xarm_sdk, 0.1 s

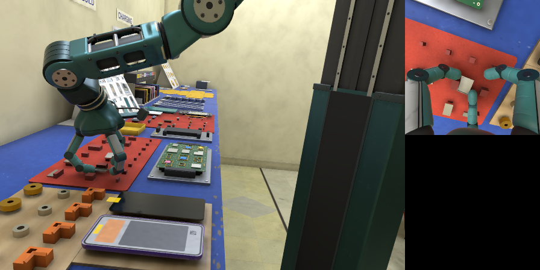R 440 -148 11, -14 2 -99, 58 81 -7, 47, tips 0 -32 136, 28 16 137, -28 16 137. Base. Camera 474 456 262, -38 -89 -25, -93 37 9
arm.set_servo_cartesian([439.7, -147.7, 11.4, -176.2, -6.8, 144.1])
arm.set_gripper_position(272)
arm.move_thumb(0.0, -31.9, 136.4)
arm.move_index(27.7, 16.0, 136.7)
arm.move_middle(-27.7, 16.0, 136.7)
base.move(0.0, 0.0, 0.0)

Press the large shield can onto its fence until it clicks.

arm.set_servo_cartesian([438.2, -150.1, 16.3, -176.1, -6.8, 143.9])
arm.set_gripper_position(270)
arm.move_thumb(0.0, -31.5, 137.2)
arm.move_index(27.9, 15.8, 136.7)
arm.move_middle(-27.1, 15.9, 137.0)
